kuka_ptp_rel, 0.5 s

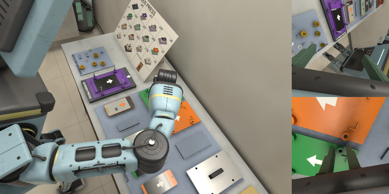R joints 122 34 -100 81 -86 82 114, 593 -213 873, 0 0 -100, -92 -39 0, 27. L joints 127 58 -85 85 142 -95 -4, 485 263 1069, -30 -69 -66, -50 -48 72, 110. Torso joints 379. Base. Camera 219 -501 1631, 39 39 -83, 81 -58 10

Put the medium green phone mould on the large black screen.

R: PTP_REL {A1 -0.12, A2 -0.17, A3 -0.01, A4 -0.20, A5 -0.05, A6 -0.09, A7 -0.03}
R: GRIP(0.0)
